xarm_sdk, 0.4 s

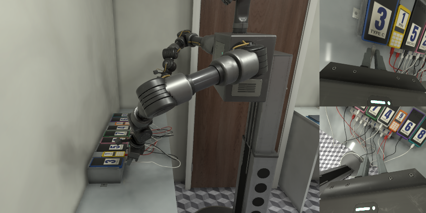R 432 -283 1074, 30 34 -89, 76 -65 0, 22. L 549 179 894, 36 -24 -90, 7 -96 29, 12. Base. Camera 346 1080 1502, 6 -94 -34, -100 -6 0
right.set_servo_cartesian([431.6, -283.5, 1073.7, 179.8, -26.9, 49.2])
right.set_gripper_position(169)
left.set_servo_cartesian([549.1, 178.9, 894.3, 162.3, -19.0, 10.4])
left.set_gripper_position(95)
base.move(0.0, 0.0, 0.0)

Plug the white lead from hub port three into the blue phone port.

right.set_servo_cartesian([431.4, -282.6, 1074.1, 179.8, -26.9, 49.3])
left.set_servo_cartesian([553.1, 179.6, 894.0, 161.9, -18.9, 10.5])
left.set_gripper_position(2)
base.move(0.1, 0.0, 0.0)
